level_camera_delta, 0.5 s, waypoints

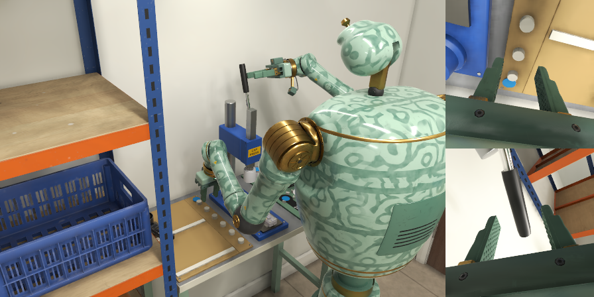R 108 445 1397, -94 7 -35, 32 -28 -91, 55. L -52 862 1260, -11 98 17, -82 1 -57, 42. Base. Camera 930, 0 47 88, 100 0 0

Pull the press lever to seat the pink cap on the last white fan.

R500500500500500500500 L441508588498500498500
